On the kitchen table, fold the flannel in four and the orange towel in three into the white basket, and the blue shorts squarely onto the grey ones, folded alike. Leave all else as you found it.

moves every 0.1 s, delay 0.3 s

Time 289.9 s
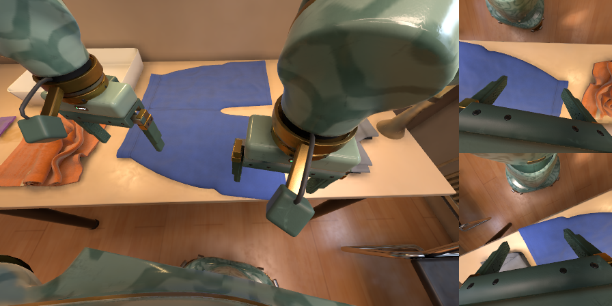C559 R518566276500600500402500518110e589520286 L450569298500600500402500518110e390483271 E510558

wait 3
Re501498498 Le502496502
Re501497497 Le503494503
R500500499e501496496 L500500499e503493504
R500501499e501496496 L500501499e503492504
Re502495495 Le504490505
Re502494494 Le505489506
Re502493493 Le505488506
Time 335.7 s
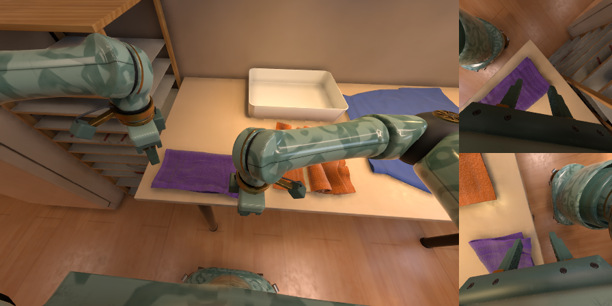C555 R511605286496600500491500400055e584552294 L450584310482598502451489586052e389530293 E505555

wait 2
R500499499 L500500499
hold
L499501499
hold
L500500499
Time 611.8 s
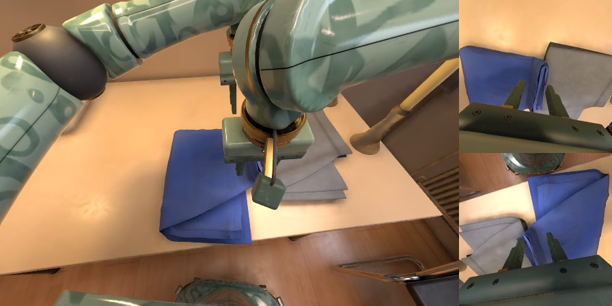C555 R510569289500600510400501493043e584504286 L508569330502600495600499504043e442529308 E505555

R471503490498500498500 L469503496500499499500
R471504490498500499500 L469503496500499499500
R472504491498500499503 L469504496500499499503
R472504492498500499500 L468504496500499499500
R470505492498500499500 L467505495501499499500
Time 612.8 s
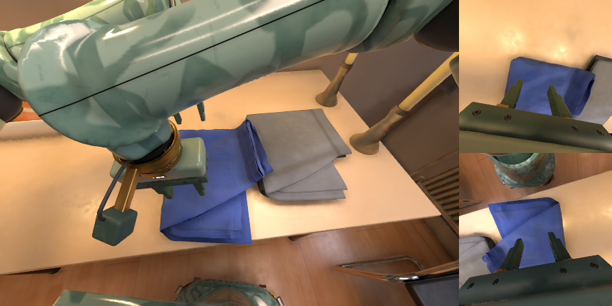C555 R478574280507600502401507493050e546504290 L474574327507600498599493508051e406535302 E505555

R490518497499500500500 L489518498
R496518498 L495518499500500500500
R498516499 L498517499
R500510500 L500510499
hold
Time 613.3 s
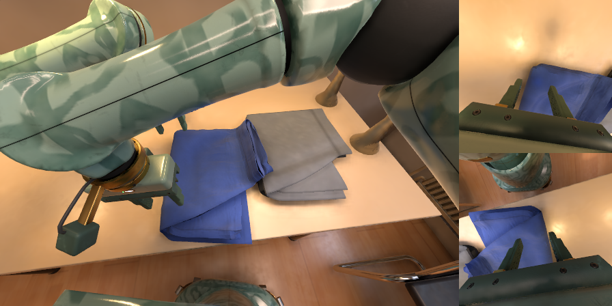C555 R468582277509600499401509493053e533510288 L462582325508600497599492508054e394541294 E505555

hold
R500499499
L500500500
R500502499 L500502500
R500505499500500499500 L501504499500500499500
R500509499 L501508499
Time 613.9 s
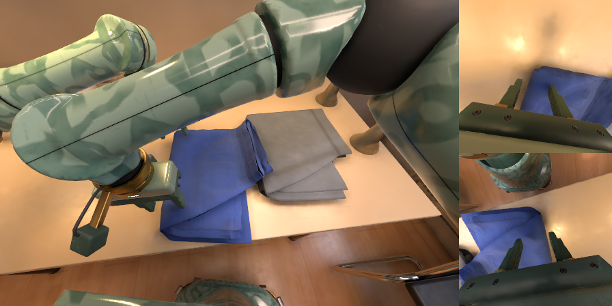C555 R468586278509600499401509493053e532513289 L462585325509600497599492507054e394544294 E505555

R500511500501500498500 L501511499501500498497
R500512500 L501511499
R500512499500500499500 L501511499501500499500
R500510499500500499500 L501509499500500499500
R500507500 L501507499500500499500
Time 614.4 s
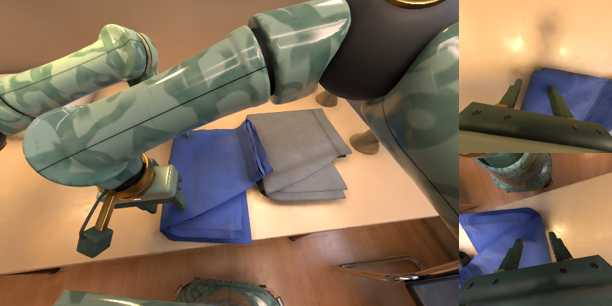C555 R468590277511599499401511493053e530515289 L463589325510599497599490507054e393547293 E505555

hold
hold
hold
R500500499
R500501499 L500501500
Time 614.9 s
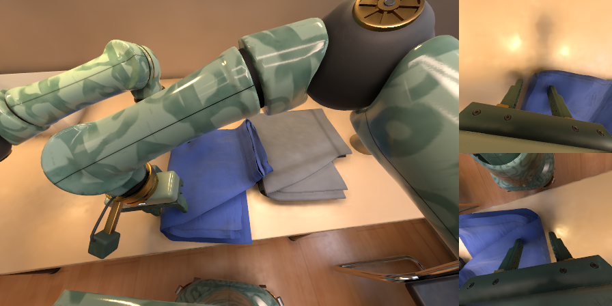C555 R468594278512599500401512493053e529517289 L463593325512599498599488507051e393550292 E505555

R500502500 L500502500
R500502500
R500502500 L500501499
R500502499 L500502499
R500502499
hold
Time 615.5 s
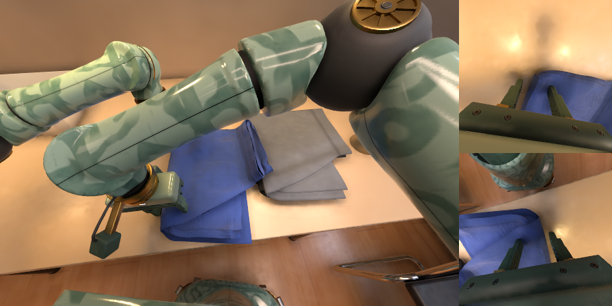C555 R468595278512599500401512493053e529518289 L463594325512599498599488507051e393551292 E505555

hold
R500501500500500500500 L500501500
R500502500
L500502500
hold
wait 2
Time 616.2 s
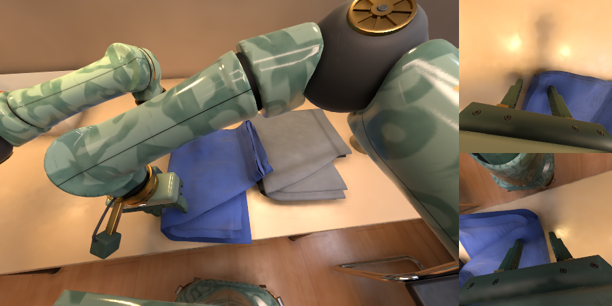C555 R468595278513599500401513493053e528518289 L463594325513599498599488507051e393551292 E505555

hold
L500502500
hold
R500503500
L500502500
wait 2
R501502500500500500495 L499502500500500500495
L500502500
R502502500500500500493 L502502500500500499490
R503502499500500499500 L503502500
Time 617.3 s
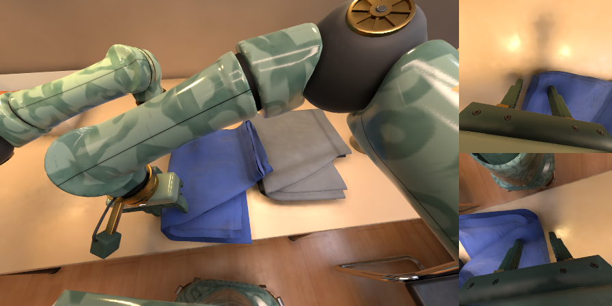C555 R468596278513599500401513493053e528518289 L463595325513599498599487507051e393551292 E505555

R503503499500500499494 L502502500500500499495
R503502500500500499500 L503502500500500499500
R503502500500500498494 L502503500500500499494
R504503499 L503503500500500498500
R504503499500500498494 L502503500501500498495
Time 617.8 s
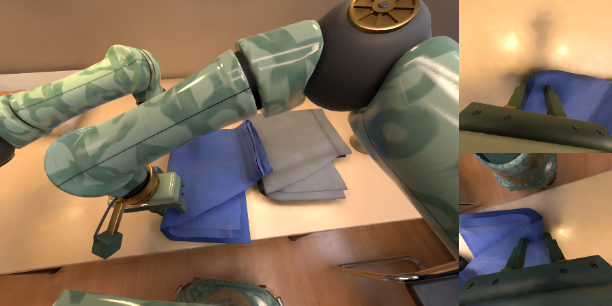C555 R469595278515599500401515493038e528518289 L465595325516599498599485507037e393552292 E505555

R504502500500500498500 L503502500501500498500
R504502500500500498493 L503502500500500498493
R504502500500500498500 L504502500
R504503500500500498493 L504503500500500499492
R504502500500500498500 L504502500500500498500
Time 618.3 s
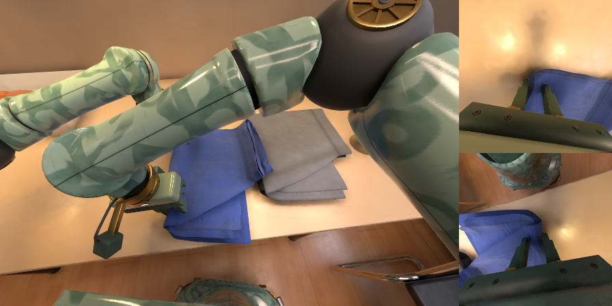C555 R470595278519598500402519493023e527517288 L466595325520598499598480507024e392553291 E505555

R504503500500500498491 L503503500500500498491
R504503500500500499491 L502503501500500499491
R502503499500500500494 L502504501500500500493
R502503499500500500494 L502503500500500501493
R501504499499500500495 L501504500500500501494
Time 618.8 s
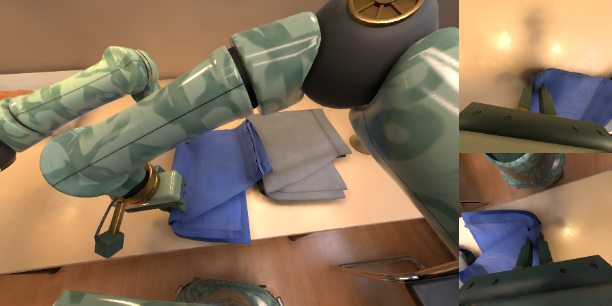C555 R472595278522598501403522493012e527516288 L467594325523597499597477507014e392554291 E505555

R501503499499500500495 L501504500500500501494
R501503498499500500495 L501504500500500501495
L501504500500500500495
L500503500500500500495
R501503499
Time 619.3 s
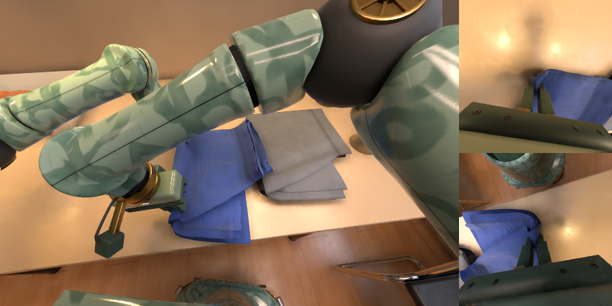C555 R472594278522598501403522493009e527515288 L467593326523597499597477507010e392554291 E505555

hold
hold
R501503498e504517506
R503499498500500499500e506514506 L501499500501500499500
R504494499e502500501 L503494500502500498500
R506488499501500498500e504489499 L505488500502500496500
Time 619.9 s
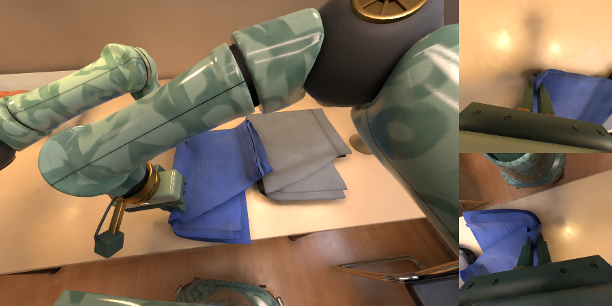C555 R472594278522598501403522493009e527515288 L467593325523597499597477507009e392553291 E505555

R509483499501500498500 L507482501503499494500
R511481500501500497500 L510481502503499493500
R513481500501499497500 L512480502503499493500
R515483500501499497500 L514482501503499493500
R517484501501500497500 L516484502504499493500
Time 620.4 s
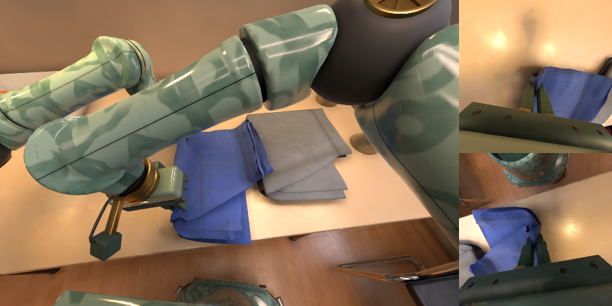C555 R474589278524597502403524493008e530514288 L469588325529596502596471507008e391552290 E505555

R518485501501500497500 L518485502504499493500
R519487501501500497500 L519486502503499494500
R517490501501500498500 L517489502502499495500
R513493501501500498500 L512492502502499496500
R507496500 L506496501
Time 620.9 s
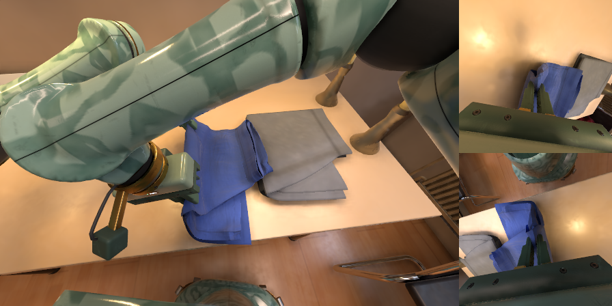C555 R482580279528596505404528493008e535506287 L477579326540591508591459506008e393552291 E505555

hold
hold
hold
R500497499e500495498 L500497500e500498499
R500492499e498482491 L500491499501500500500e500491497
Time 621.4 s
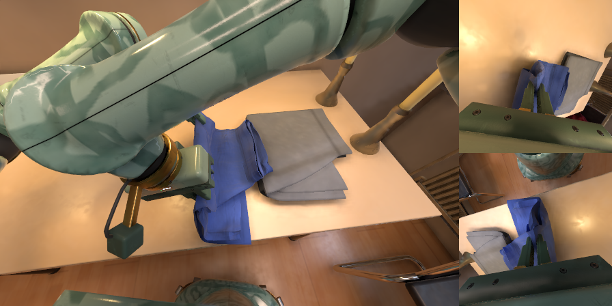C555 R488577279531595506405531494008e539502287 L482576327545589510589454506008e395552293 E505555

R500485498501500500500e496470484 L500483499e501483494
R500479497e496464481 L500477498e501476492
R500474498e497463481 L500473498e502473492
R500471499e498464481 L500471500501500499500e502471493
R500474499e499469484 L500474500e502474494
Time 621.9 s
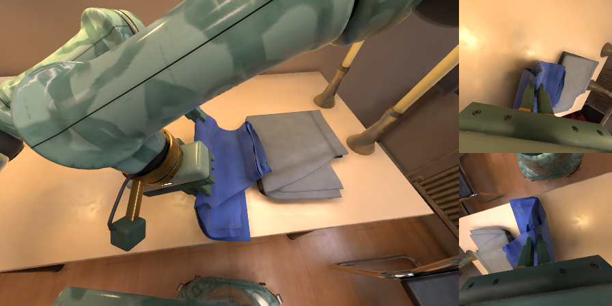C555 R488577282531595507405531494008e538500286 L483575329545589511589454506008e395553294 E505555

R500479499e499476488 L500479500e503479494
R500481499e498478490 L500481500e503480494
R500479500e499477490 L500479500e503478494
R500478499e499477490 L500478499e503478494
R500479499e499478491 L500479500e504479494
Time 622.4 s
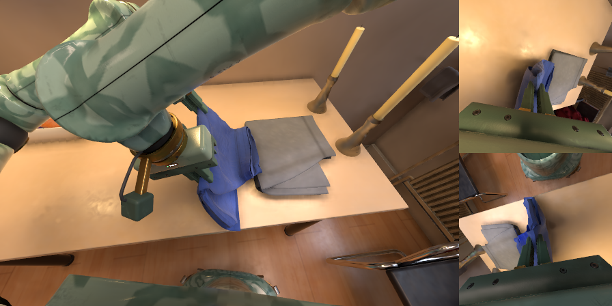C555 R489576288531595507405531494008e538494284 L483574336546588511588454505008e397551297 E505555

R500480499e498479491 L500480500e504479494
R500480500e499479491 L500480500500500500500e503479494
R500480499e499480492 L499480500e503479494
R500480499e499480492 L500480500e503479494
R500481500e498480492 L500481500500500500500e504480495
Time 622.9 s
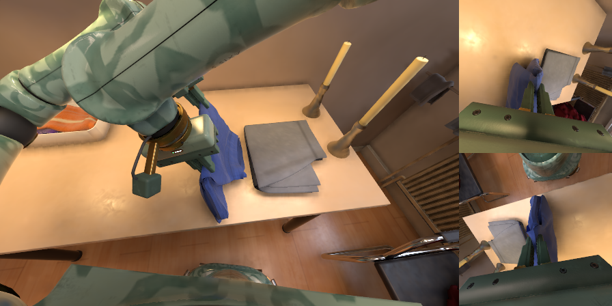C555 R489576295531595507405531494008e538494285 L484575342546588511588454505008e399551300 E505555

R500484500e498482494 L500485500e504483494
R500490500e498487496 L500491501e503488495
R501497500499500500500e499495499 Le502496497
L500500500
hold
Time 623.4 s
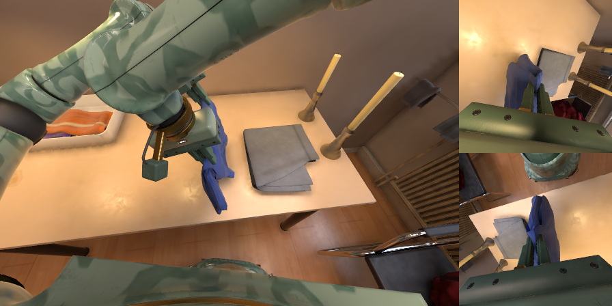C555 R490578300531595507405531494008e537495286 L485577348545589510589454505008e402552303 E505555

L500498499500500500500
hold
hold
hold
hold
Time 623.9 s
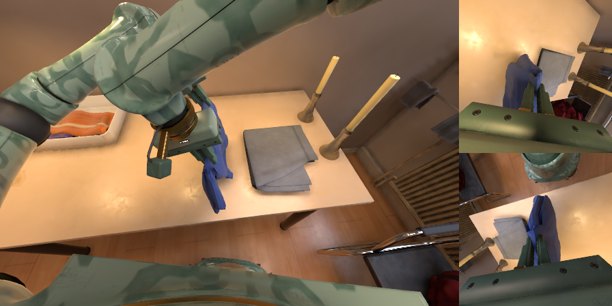C555 R490579301530595506405531494008e537495287 L485578348545589510589454506008e402552303 E505555

hold
hold
hold
hold
hold
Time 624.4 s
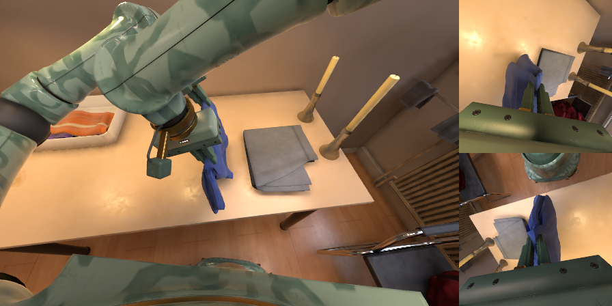C555 R490579301530595506405531494008e537495287 L485578348545589510589454506008e402552303 E505555

hold
hold
hold
hold
hold
